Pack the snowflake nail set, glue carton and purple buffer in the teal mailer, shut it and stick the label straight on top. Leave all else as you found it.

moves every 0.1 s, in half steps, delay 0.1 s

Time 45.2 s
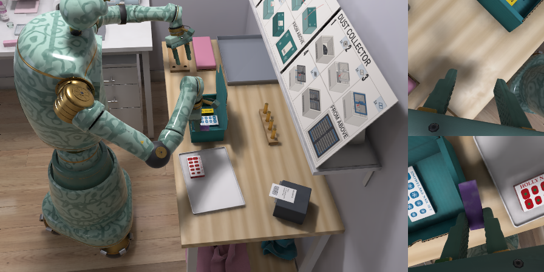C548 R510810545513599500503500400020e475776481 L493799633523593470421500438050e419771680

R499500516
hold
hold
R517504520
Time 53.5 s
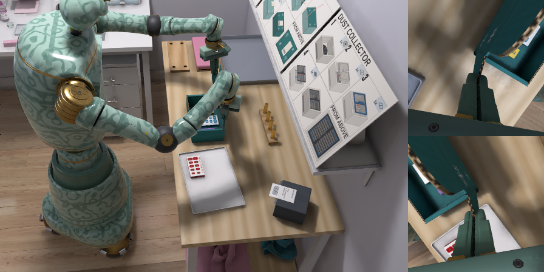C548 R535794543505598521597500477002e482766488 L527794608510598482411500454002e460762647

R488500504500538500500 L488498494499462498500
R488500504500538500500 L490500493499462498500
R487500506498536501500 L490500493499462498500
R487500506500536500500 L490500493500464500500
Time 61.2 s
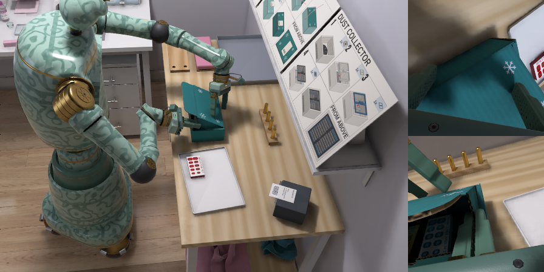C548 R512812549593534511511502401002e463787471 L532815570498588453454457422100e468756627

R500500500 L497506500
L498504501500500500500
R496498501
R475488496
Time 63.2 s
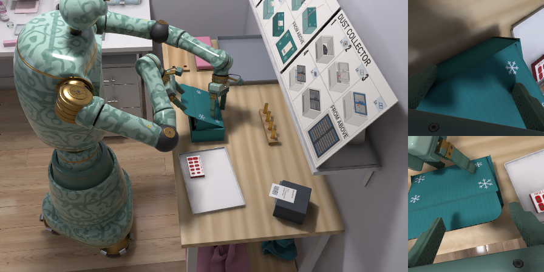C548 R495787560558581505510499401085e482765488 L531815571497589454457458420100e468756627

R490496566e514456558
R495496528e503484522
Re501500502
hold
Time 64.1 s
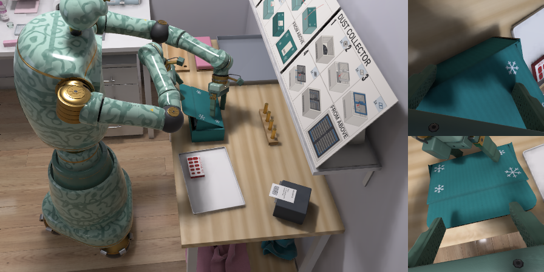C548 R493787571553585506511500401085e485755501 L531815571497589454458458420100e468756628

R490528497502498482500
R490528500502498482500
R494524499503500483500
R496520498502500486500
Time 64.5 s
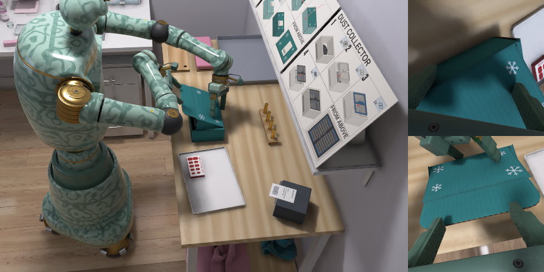C548 R491792571563577507511500401085e485758501 L531816571497589454457458420100e468756627

R502518499500500490500 L500502500498498501500
R507518500500500493500 L503502500494496502500
R514518500498500494500 L503500500490494502500
R522520499 L502498499488492504500
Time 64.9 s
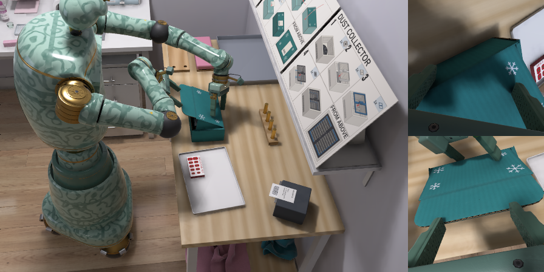C548 R491796571569572509512501401085e483762500 L531815571498588452459456420100e468757627

R526520502499502496500 L499498498485492506500
R528522502 L498498497484490509500
R527524500 L494498495489492508500
R522526499 L494500495493494507500
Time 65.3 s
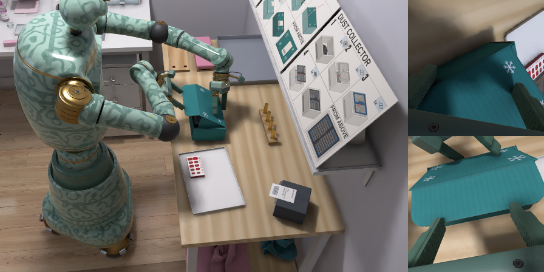C548 R494800571570570509512501401085e482765499 L533814571500583444463448423101e467758630

R516528498498502501500 L494502495498498504500
R513530498499502506500
R513528498499502506500 L493504497503502500500
R514528500499502506500 L494504499506504501500
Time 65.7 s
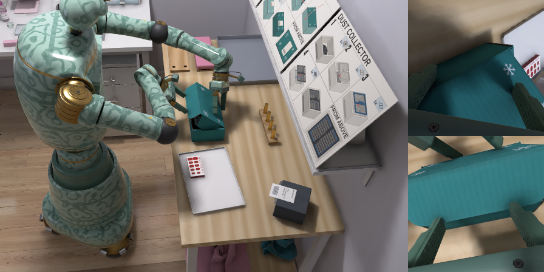C548 R497806572569572509512500401085e481767498 L532814571499581442465445424100e467759630

R517526500 L494504499507504500500
R519524499498502504500 L494504499506504498500
R524518500 L494504499506504498500
R527512500 L494504499507504500500
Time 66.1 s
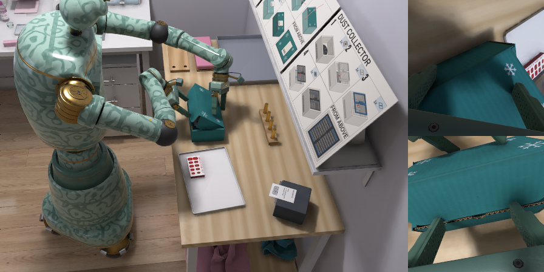C548 R500811572567574508512500401085e481769497 L532815571499584445463449423100e467758630

R519506499
hold
hold
L496504501508504497500
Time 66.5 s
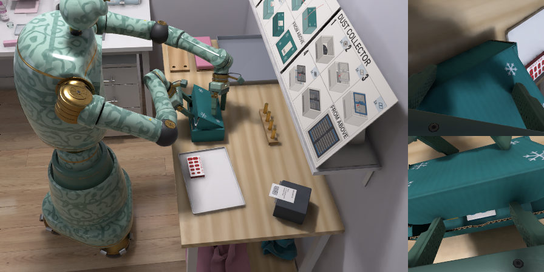C548 R503813572566574508511500401085e481769497 L532815571498585447461451422100e467758629

L494506499514508495500
L493508500517510496500
R500496497500500500500 L494510499515510497500
R487486492 L494510499512508496500
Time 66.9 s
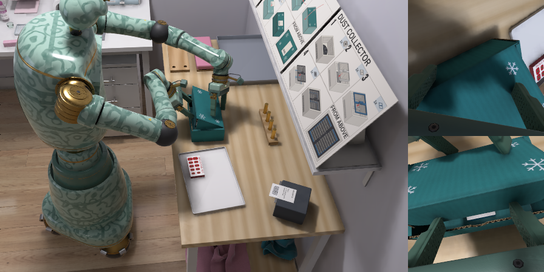C548 R503813572566574507511500401085e481769497 L531816571498588453457457421100e468757628

R474474484 L494508499
R474472470496496501500 L494508499505504497500
R482474454488492501500 L497508500505502497500
R495480435480488502500 L497510500505502494500
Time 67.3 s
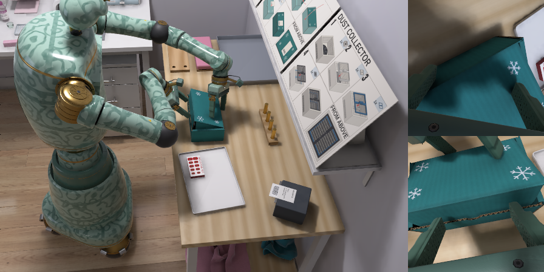C548 R499809569566575508512499401085e481768494 L531817571498590457453462420100e468756627

R508482421472484502500e507466437 L497512500506502491500
R515484414471480504500e504460429 L497516500509502491500
R517484412471480504500 L497516500510502493500e501496502
R522486413470482502500 L497516500509502496500e502494496
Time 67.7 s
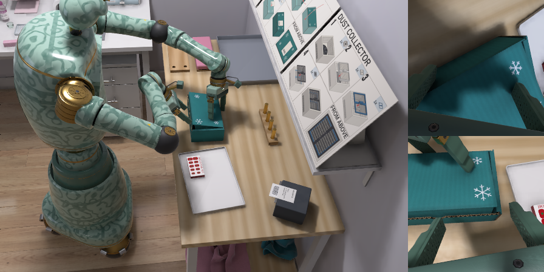C548 R500805553565576502524482405085e482762482 L530818571502592460451466420100e467757629

R526486416471482501500 L498514501508500497500
R534488417472482502500 L498512501506500498500
R540490418472484502497 L500510500
R550494421474484501500 L500508500504500499500
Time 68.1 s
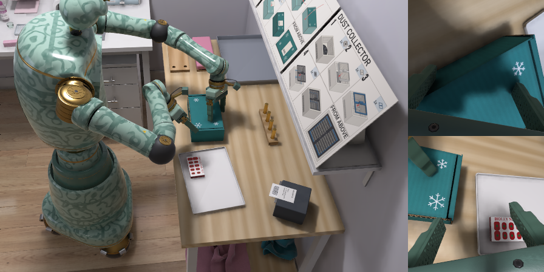C548 R506802536565576496537464415085e479756466 L530821571504593464450471419100e468756628

R558496422475484503500 L500502500
R566498424477484502500 L507478503
R573498426477484502495 L512450506503502498489
R579500427476484500500 L503438522504506495500
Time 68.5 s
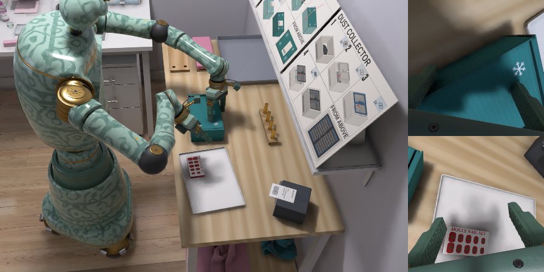C548 R518802519565576490547450428082e474752453 L530820571503594466450472418100e468755628

R584502428476484500497 L487448544505508489480
R587504429477484502500e491484484 L469460571506512484500
R585502430478484501497e495484489 L455470588509518481481
R585502430478484501500 L445474595511520480500
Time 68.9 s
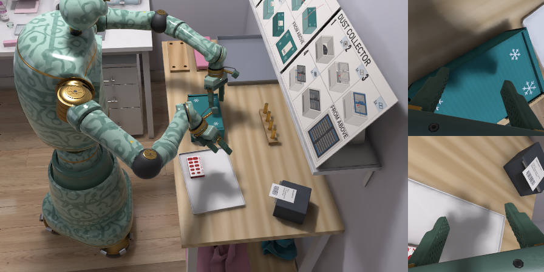C548 R536803504565574484556439444074e471749448 L528808579509595469443479420069e466750640

R587502429478484501500 L445474595509522479480
R588504431478486501500 L445474595508522480500
R586504432477486499495 L449476590509520481500
R586502432476484500500 L464486557506512488500
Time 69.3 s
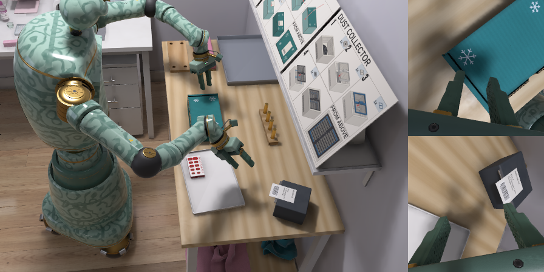C548 R556804489567572480562432461071e471747448 L517803599520594473430495429030e454747664

R580502434478484501500 L485496520
R552502459487490499500
R518500487
R500498503
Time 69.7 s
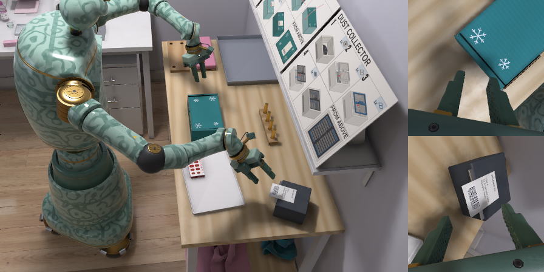C548 R572804477569569476565427477066e474748453 L513801606523594475426500433030e448746671

hold
hold
R500500500 L500500500
R508508497
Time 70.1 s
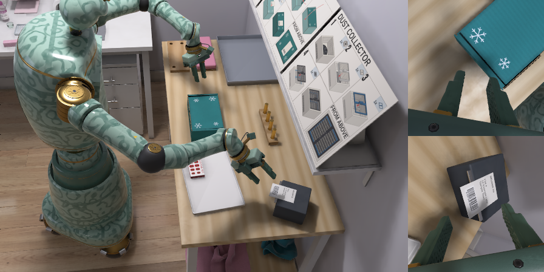C548 R572804477569568476564427478066e474748453 L512801606523594475426500433030e448746671

R519524489
R528534485
R531534488e519510533
R527526490500500500494e516508533
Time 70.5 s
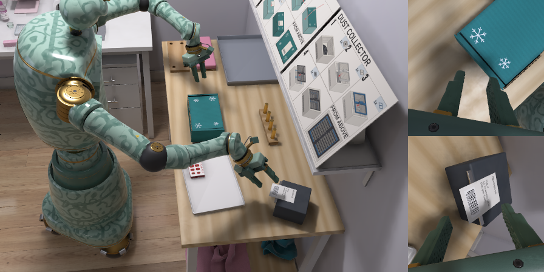C548 R576809475569568476565427477066e476750456 L513801606523594475426500433030e448746671

R521518492
R513512494
hold
R500500500
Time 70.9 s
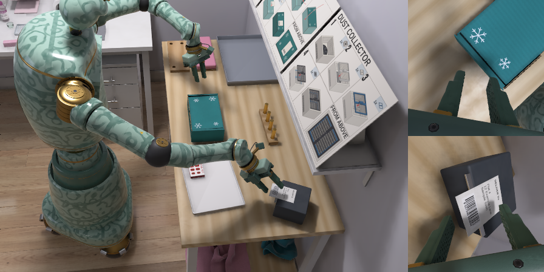C548 R581814474569569476565427477060e478752462 L513801606523594475426500433030e448746670

hold
R498500501500500500486
R500498500
R500498500
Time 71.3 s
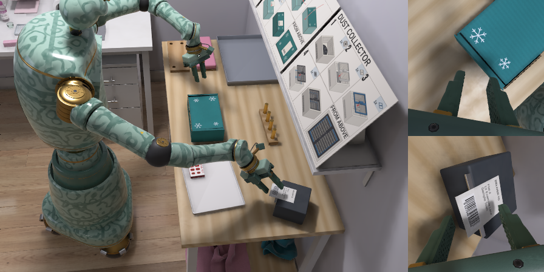C548 R581814473569569476565427477046e479752462 L513801606523594475426500433030e448746670

hold
R500498500500500500484
hold
R503494498499500498483
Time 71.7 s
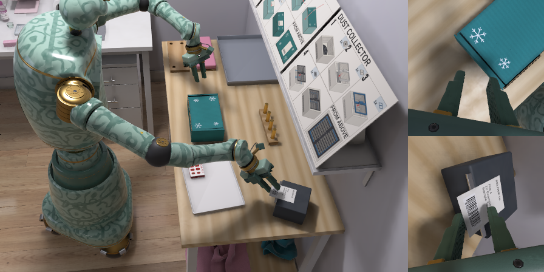C548 R581814474569569476565427477031e479752462 L512801606523594475426500433030e448746670

R503496498
R503498498500500500486
hold
hold
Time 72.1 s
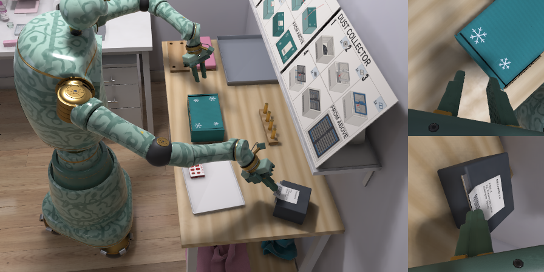C548 R582812473569568476564427478000e479752462 L513801607523594475426500433030e448746670

hold
hold
hold
R496490501
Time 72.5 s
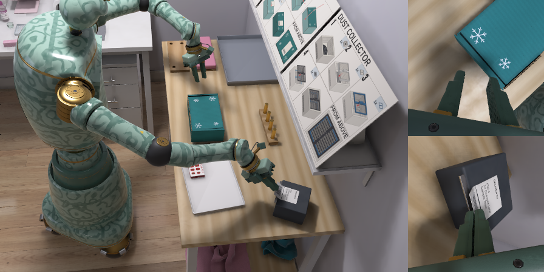C548 R582812473570568476564426478000e479752462 L513801607523594475426500433030e448746670

R497474500
R497460502
R498450501
R497446502
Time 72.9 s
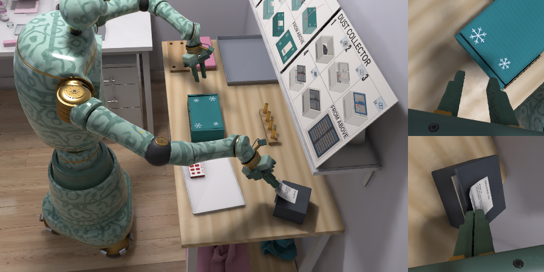C548 R581807473569568476564427478000e479750461 L512801606523594475426500433030e448746670

R493440507
R482448523500498500500
R470464544500494500500
R458484566500490500500e494486485
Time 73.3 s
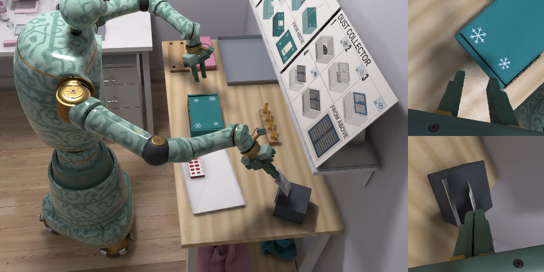C548 R579796477569568477565427479000e477745457 L512801606523594475426500433030e448746670

R450494585500488500500
R444502594500488500500
R443504596500488500500
R442504598501488502500
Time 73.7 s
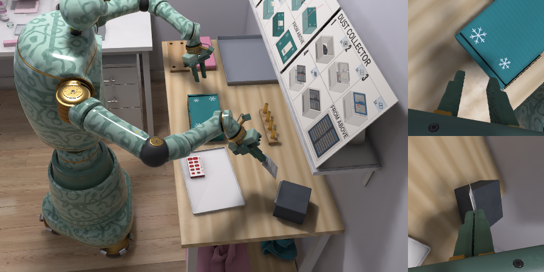C548 R568794494571568483566427484000e476743455 L513801607523594475426500433030e448746671

R440506596501488502500e510500517
R442506598500488500500
R442504598500486500500
R442504598501486502500
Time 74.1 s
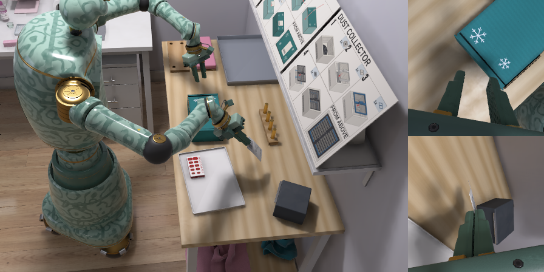C548 R555795514573568489567427490000e478744458 L512801606523594475426500433030e448746670

R440504596501488502500
R440504596500488500500e521504547
R442504595500488500500e521502551
R442502595500488500500
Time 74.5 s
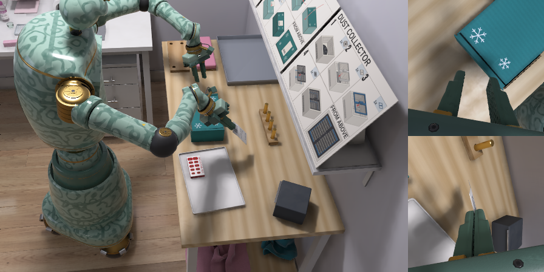C548 R542796534573568497568427496000e482746466 L513801606523594475426500433030e448746670

R440504596500486500500
R440502596500486500500
R440502596500488500500
R442504595500488500500e511506575
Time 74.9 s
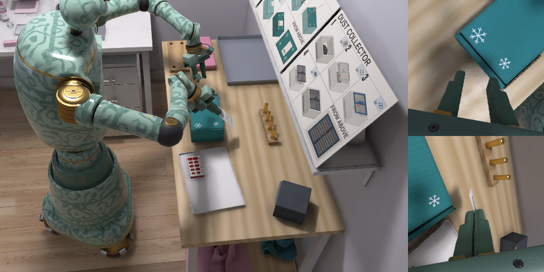C548 R529797555573568503568427503000e485748479 L513801606523594475426500433030e448746670

R446504590500488500500
R466500556500492500500
R487500519
hold
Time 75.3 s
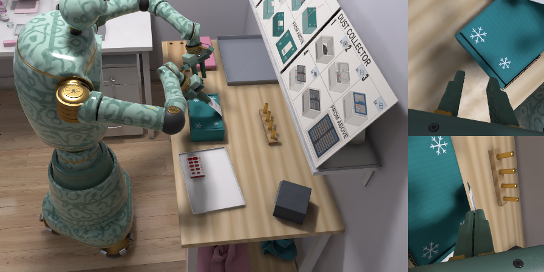C548 R520797569573568508568427508000e487749493 L512801607523594475426500433030e448746670

hold
hold
hold
R484510499497504500500 L510504473495494513493
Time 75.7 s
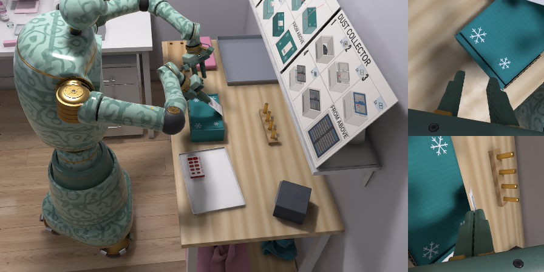C548 R520798569573568508568427507000e487749493 L512801607523594475426500433030e448746670

R472522498496506501500 L521510446490486524487
R469528497 L527512434488484528500
R472526495498502501500 L525510436488482528493
R474526498 L524510434488482528500
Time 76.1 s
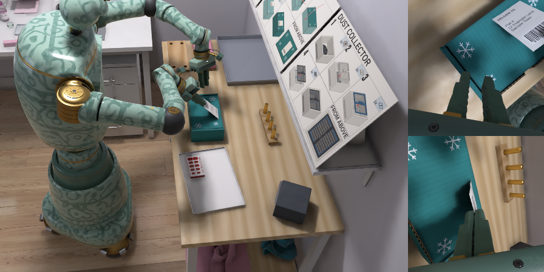C548 R515802569573569505568427507000e486751495 L517803596510595469434483427010e455747662

R477526499 L525510436488484528497
R482530498 L525510436488484528500
R486530498 L525510436487484526495
R489532498 L521516436489486522500
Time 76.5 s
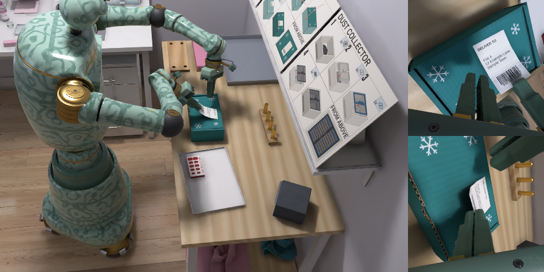C548 R511808568573569504568427507000e485755496 L523806582494592461449463422000e465749645

R493530500 L516522440492488516500
R496520501e499506506 L508532448496492508500
L502538457
R497502500 L499538471
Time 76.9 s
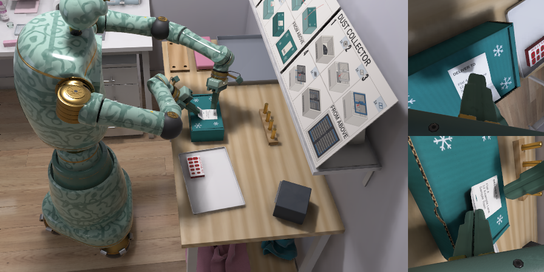C548 R510813568573568505568427507000e485759497 L526812570487588455459454421000e469752628

L500532486500500500500
L500520497
R500500500500500500512 L500510500
R500498500
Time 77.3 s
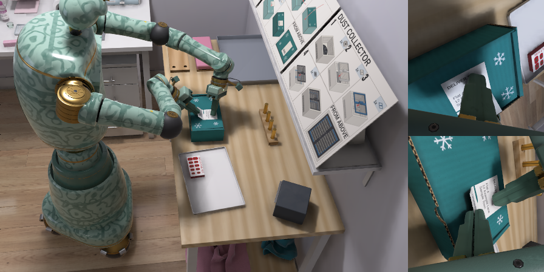C548 R510813568573568505568427507000e485758497 L526816568487588455459454421000e469755622

R498494501 L500510500
hold
R496494501
R488486496
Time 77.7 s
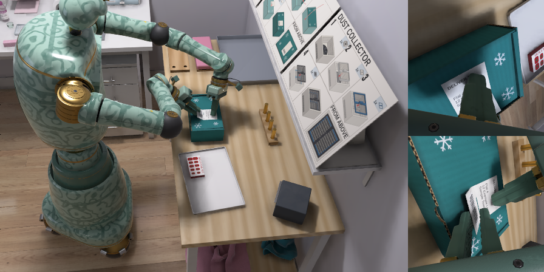C548 R509813568573568505568427507012e485758497 L526816568487588455459454421000e469755622

R477476495
R472470485500500500503
R478468472500502500514 L500506500
R487468450 L499496498
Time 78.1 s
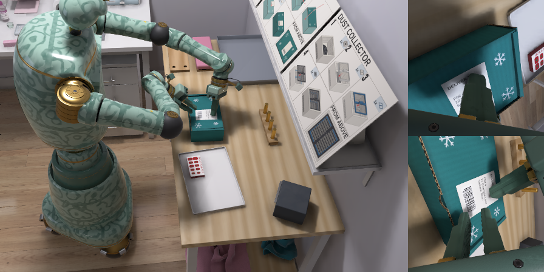C548 R504808566573568505568427507026e485757495 L526816568487588455459454421000e469755622

R495468430498500501512 L494486499e501486519
R498468418 L470484496
R500468414499500498512 L449490497
R502468413e481468408 L457510498
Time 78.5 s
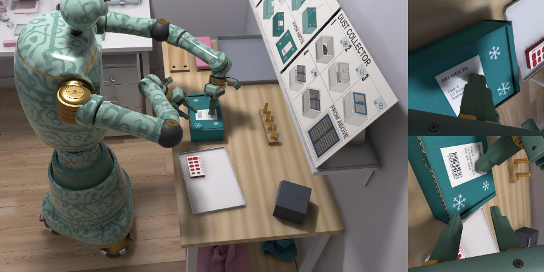C548 R504801551573569505568427507050e485753482 L522814567487589455459454421000e469754627

R503470417500502500500e476468414 L483524500
R501482446 L497520500
L500508500
R502500499 L498496501
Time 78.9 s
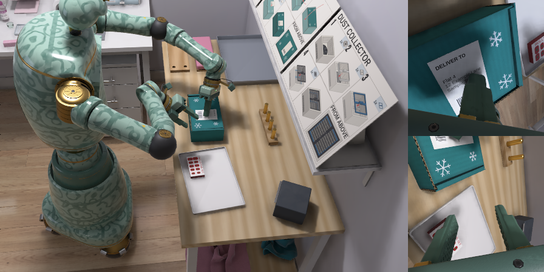C548 R504796537573568505568427507050e481747466 L519817567487588455459454421000e467755632

L493486500
L469484497
L449490497
L460510499
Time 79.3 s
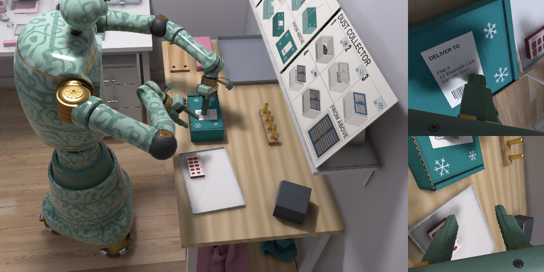C548 R504796537573568504568427507050e481747465 L514815566487589455459454421000e467754635

L484524499
L499520498
L500510500
hold
